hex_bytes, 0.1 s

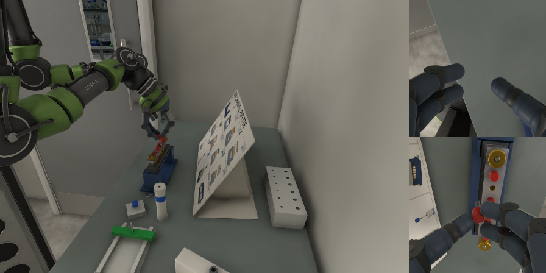R -140 352 667, 6 100 6, -100 6 -1, 5, tips 0 -12 145, 12 11 146, -12 9 146. L -196 414 929, 1 99 16, 85 8 -52, 26, tips 0 22 145, 12 -21 147, -12 -21 147. Base. Camera 533, 1 47 88, 100 -2 0

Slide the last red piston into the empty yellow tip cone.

80B81A8287E98067F0FC0800800800800800800800800800800800800800800800CB1800800800800800800800800800800800800
